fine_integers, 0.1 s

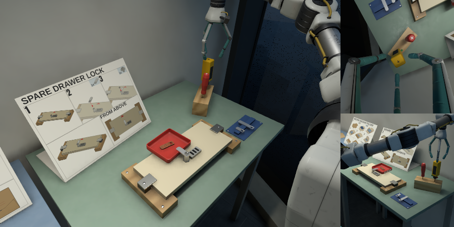R 643 -431 249, 0 0 -100, 81 59 0, 76, tips 0 -44 199, 38 22 200, -38 22 199. Base. Camera 83 406 625, 56 -59 -58, -71 -71 3
64305,-43089,24946,14276,27983,16,7571,0,-4406,19935,3842,2225,19952,-3835,2219,19935,0,0,0

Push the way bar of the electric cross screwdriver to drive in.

64355,-43016,22005,14273,27984,17,7628,0,-4447,19938,3874,2236,19956,-3867,2231,19938,6,-12,-1
